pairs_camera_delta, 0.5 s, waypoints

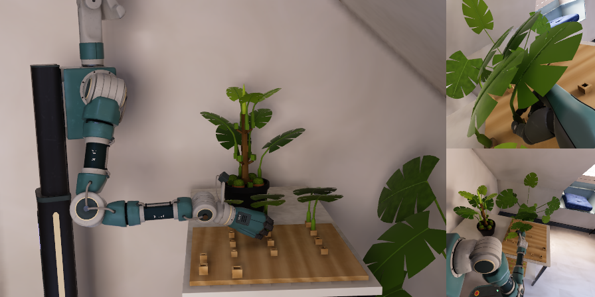R 131 229 1696, 49 32 81, 83 13 -55, 1, tips 15 34 124, 17 57 125, 7 44 72, -10 40 64, -21 39 58. Base. Camera 594, -2 -98 -19

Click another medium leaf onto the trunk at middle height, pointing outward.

position x=+0 y=-9 z=-4 rotation rx=+3.2 ry=-0.2 rz=+0.5 grip=-1 thumb thumb_x=+2 thumb_y=+16 thumb_z=-5 index index_x=+2 index_y=-15 index_z=-6 middle middle_x=+0 middle_y=+0 middle_z=-6 ring ring_x=+0 ring_y=+0 ring_z=-6 little little_x=+0 little_y=+0 little_z=-4 | base forward=+0 left=+0 turn_left=+0.0
